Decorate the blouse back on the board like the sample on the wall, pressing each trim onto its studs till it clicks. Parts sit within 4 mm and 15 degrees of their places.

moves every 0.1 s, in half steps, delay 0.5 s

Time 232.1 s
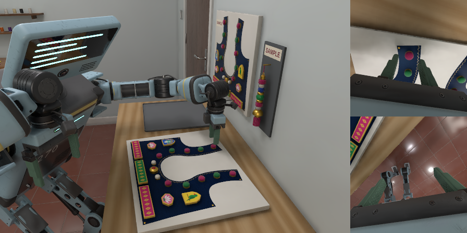C526 R426596374499600500463500407110e385567315 L537632469500600500515500401053e486593525

L475500607500494500500
L473502606500494500500
L473500606500492500500
L473500606502492501500
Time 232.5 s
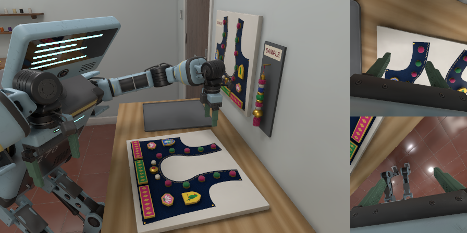C526 R426596374500600500463500407110e384567315 L533616485501600500521500402080e480583541

L473502606501494503500
L473502606499494502500
L473500606500494500500
L472500605500494500500
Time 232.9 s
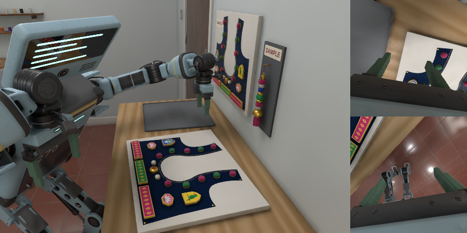C526 R426596374499600500463500407110e384567315 L527615509501600499526499403080e470585559

L472500605500492500500
L473500606502492501500
L476502600502494501500
L478502590500494500500
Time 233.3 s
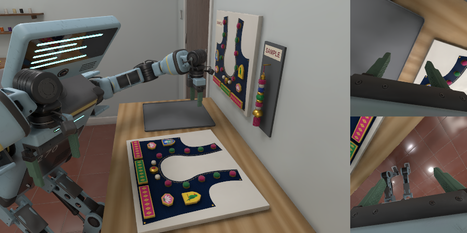C526 R426596374499600500463500407110e385567315 L522615533500600500531499405080e458588572

L480500574500494500500
L487500553
L491500531500498500500
hold
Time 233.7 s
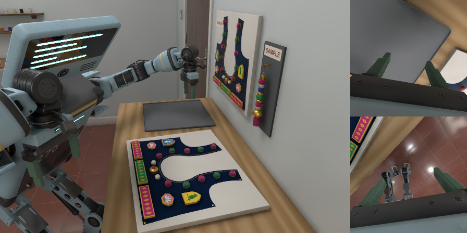C526 R426596374499600500463500407110e385567315 L517615553500600500536500407080e449589578

L499500502
hold
hold
hold
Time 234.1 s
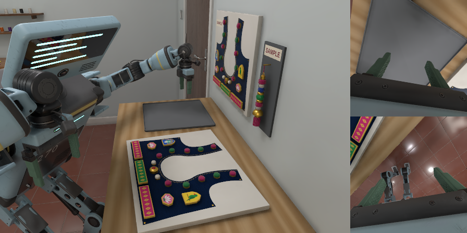C526 R426596374499600500463500407110e384567315 L512616571500600500539499408080e441590583

hold
hold
hold
hold
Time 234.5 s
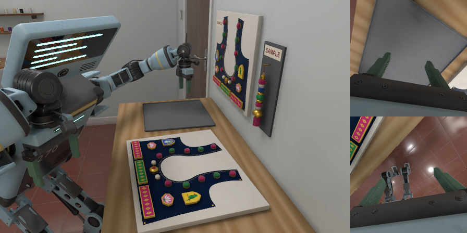C526 R426596374499600500463500407110e385567315 L512615572500600500540499408080e441590583

hold
hold
hold
hold
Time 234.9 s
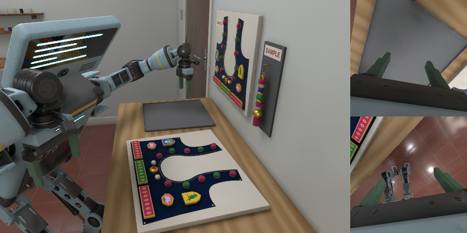C526 R426596374499600500463500407110e385567315 L512615572500600500540500408080e441590583

hold
hold
hold
hold
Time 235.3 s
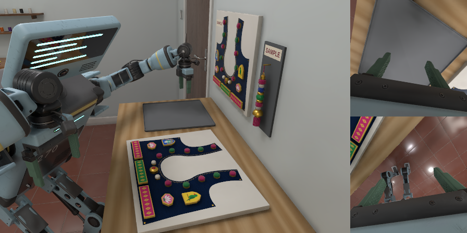C526 R426596374499600500463500407110e385567315 L512615572500600500540500408080e441590583

done
